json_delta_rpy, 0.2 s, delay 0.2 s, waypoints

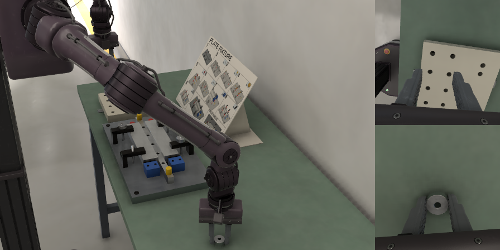R 419 -505 15, 0 0 -100, -93 38 0, 29. L 302 415 166, 0 1 -100, 100 6 0, 42. Base. Camera 3 -1433 963, 28 82 -50, 94 -33 0

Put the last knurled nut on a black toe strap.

{"right": {"position": {"x": -1.8, "y": 6.2, "z": 10.6}, "rotation": {"roll": 0.1, "pitch": 0.1, "yaw": 0.0}, "grip": 0.00}, "left": {"position": {"x": -0.4, "y": -0.5, "z": -0.3}, "rotation": {"roll": 0.0, "pitch": 0.0, "yaw": 0.1}}, "base": {"forward": 0.5, "left": 0.0, "turn_left": 0.0}}
